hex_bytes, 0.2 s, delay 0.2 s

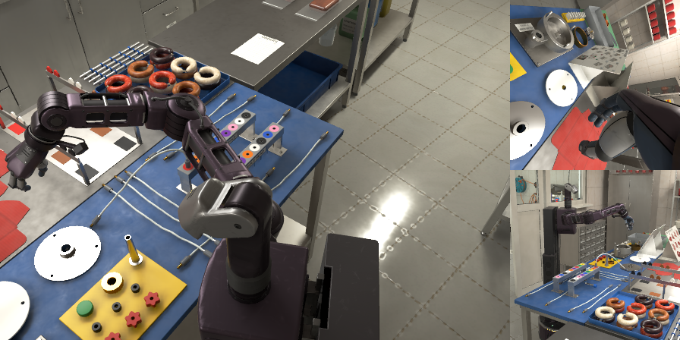R -499 747 671, -27 91 31, -62 9 -78, 28, tips 13 19 105, 19 60 105, 5 60 105, -9 34 56, -18 33 50. Base. Camera 1077, 0 73 68, 100 0 0

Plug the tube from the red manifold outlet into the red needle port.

7DD80682783280F874A66800800800800800800800800800800800800800800800800800800
